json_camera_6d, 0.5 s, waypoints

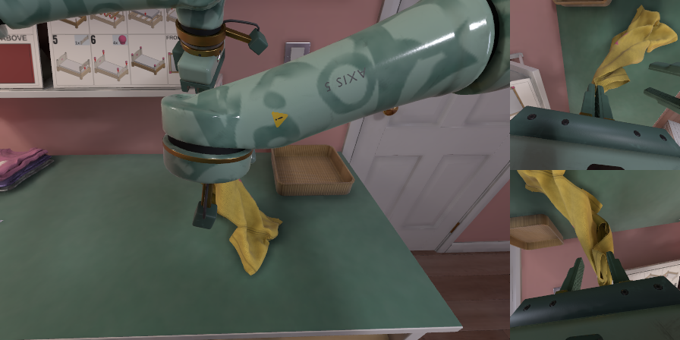R -75 -22 391, -17 4 98, -98 12 -18, 42. L -95 -129 426, -13 51 85, -13 84 -53, 4. Base. Head 0 36. Camera 479, 0 -81 -58
{"right": {"position": [-0.075, -0.022, 0.391], "rotation": [0.127, 0.992, -0.022, -0.977, 0.121, -0.178], "gripper": 0.042}, "left": {"position": [-0.095, -0.129, 0.426], "rotation": [0.984, 0.176, 0.040, -0.129, 0.840, -0.528], "gripper": 0.004}, "base": [0.000, 0.000, 0.000], "head": [-0.001, 0.621]}

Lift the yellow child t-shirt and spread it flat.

{"right": {"position": [-0.092, -0.032, 0.424], "rotation": [0.075, 0.997, -0.023, -0.992, 0.072, -0.106], "gripper": 0.042}, "left": {"position": [-0.095, -0.129, 0.426], "rotation": [0.984, 0.175, 0.040, -0.128, 0.840, -0.527], "gripper": 0.005}, "base": [0.000, 0.000, 0.000], "head": [-0.001, 0.624]}
